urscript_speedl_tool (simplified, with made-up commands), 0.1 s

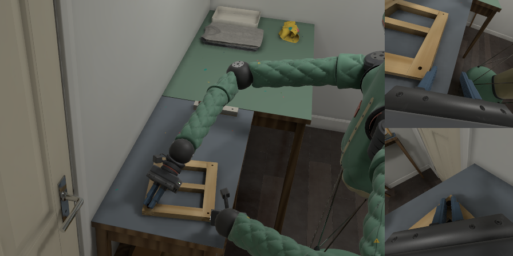R -78 1121 1204, -48 58 -66, -81 0 59, 12. L 183 1137 1178, 7 61 79, 100 0 -8, 56. Camera 1156, 3 56 83, 100 -6 0

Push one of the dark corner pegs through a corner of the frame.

right: speedl(in_tool([0.028, 0.005, -0.014, 0.00, 0.00, 0.00]), a=5)
right: rq_move(255)
left: speedl(in_tool([0.107, 0.013, -0.098, 0.06, 0.01, -0.01]), a=5)
left: rq_move(126)
